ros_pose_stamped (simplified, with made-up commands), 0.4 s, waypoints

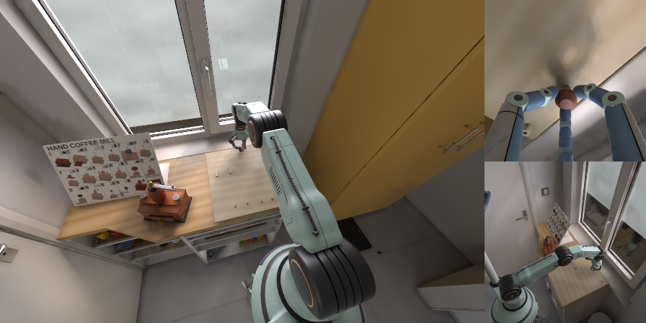R 657 -160 40, -1 0 -100, 100 -5 -1, 26, tips 0 -20 146, 19 11 146, -19 11 146. Base. Camera 37 173 733, 57 -31 -76, -48 -88 0
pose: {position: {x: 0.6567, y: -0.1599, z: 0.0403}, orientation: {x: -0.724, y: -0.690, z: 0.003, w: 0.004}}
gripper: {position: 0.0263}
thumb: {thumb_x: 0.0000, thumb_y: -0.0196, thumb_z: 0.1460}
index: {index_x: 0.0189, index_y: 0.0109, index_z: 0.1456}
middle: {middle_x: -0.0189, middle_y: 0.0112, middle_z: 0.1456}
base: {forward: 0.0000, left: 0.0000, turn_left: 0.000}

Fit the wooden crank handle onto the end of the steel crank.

pose: {position: {x: 0.6477, y: -0.1418, z: 0.0656}, orientation: {x: -0.724, y: -0.690, z: 0.003, w: 0.004}}
gripper: {position: 0.0117}
thumb: {thumb_x: 0.0000, thumb_y: -0.0078, thumb_z: 0.1405}
index: {index_x: 0.0036, index_y: 0.0024, index_z: 0.1382}
middle: {middle_x: -0.0039, middle_y: 0.0025, middle_z: 0.1382}
